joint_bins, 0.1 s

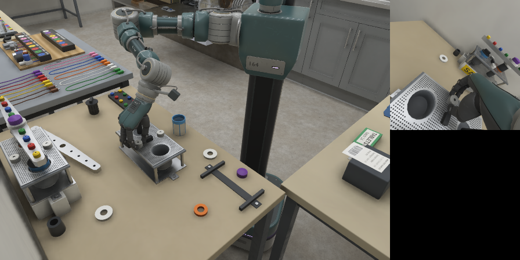R joints 98 71 -106 123 51 -73 82, 502 -268 888, -1 1 -100, 93 -37 -1, 18, tips 15 31 124, 24 63 125, 6 64 125, -10 41 57, -21 40 52. Torso joints 624. Base. Camera 1062 175 1458, -73 -33 -60, -40 92 -1

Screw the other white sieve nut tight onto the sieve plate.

128 115 130 121 137 102 165 7 128 129 128 128 128 128 128 128 128 128 129 127 128 128 128 126 128 128 128
